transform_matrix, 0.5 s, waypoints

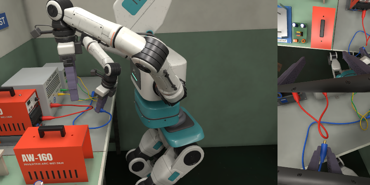R 334 -46 873, 31 -27 -91, -65 -76 0, 20. L 420 250 1145, 0 0 -100, 0 -100 0, 128. Base. Camera 372 995 1484, -21 -86 -46, -97 25 -4
right matrix: 0.692 -0.651 0.313 0.334 -0.590 -0.759 -0.274 -0.046 0.416 0.005 -0.910 0.873; gripper: 0.020
left matrix: 1.000 0.001 0.004 0.420 0.001 -1.000 0.000 0.250 0.004 0.000 -1.000 1.145; gripper: 0.128
base: 0.000 0.000 0.000

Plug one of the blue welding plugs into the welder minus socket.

right matrix: 0.882 -0.245 0.404 0.424 -0.225 -0.970 -0.097 0.027 0.415 -0.005 -0.910 0.879; gripper: 0.000
left matrix: 1.000 0.000 0.004 0.420 0.000 -1.000 -0.001 0.250 0.004 0.001 -1.000 1.145
